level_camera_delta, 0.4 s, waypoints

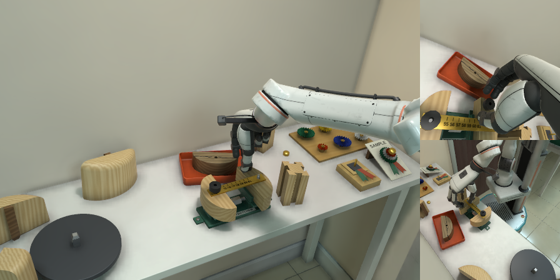R 137 741 978, 0 100 0, -13 0 99, 40, tips 21 36 177, 33 96 178, 9 97 178, -14 57 94, -31 55 84. Base. Camera 1681, 4 57 82, 100 -6 0

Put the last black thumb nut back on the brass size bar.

R520500521500460500501t500500500i500500500m500500500r500500500l500500500 B500500500
